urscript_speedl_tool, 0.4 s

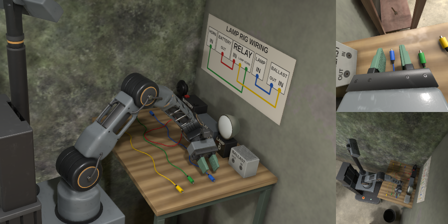R 245 904 1289, 39 49 -78, -89 0 -45, 36. Base. Camera 951, 5 47 88, 100 -10 0

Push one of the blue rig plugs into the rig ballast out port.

speedl(in_tool([-0.008, -0.006, 0.013, 0.00, 0.00, 0.00]), a=5)
rq_move(158)
set_base([0.000, 0.000, 0.000])
